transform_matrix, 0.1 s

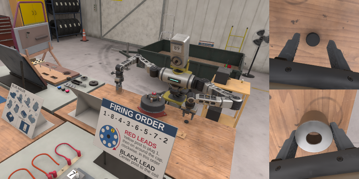R 211 -515 56, 0 0 -100, -97 -24 0, 63. L 264 210 58, -26 0 -97, 2 100 0, 56. Base. Camera 1434 422 865, -75 -46 -47, -55 83 6
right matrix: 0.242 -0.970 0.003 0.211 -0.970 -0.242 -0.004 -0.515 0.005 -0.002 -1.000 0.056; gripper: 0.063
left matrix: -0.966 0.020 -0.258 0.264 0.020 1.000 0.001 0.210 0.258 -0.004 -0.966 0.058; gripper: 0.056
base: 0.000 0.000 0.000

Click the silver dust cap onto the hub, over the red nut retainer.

right matrix: 0.255 -0.967 0.003 0.214 -0.967 -0.255 -0.004 -0.503 0.005 -0.002 -1.000 0.091; gripper: 0.053
left matrix: -0.966 0.021 -0.256 0.264 0.021 1.000 0.002 0.210 0.256 -0.003 -0.967 0.058
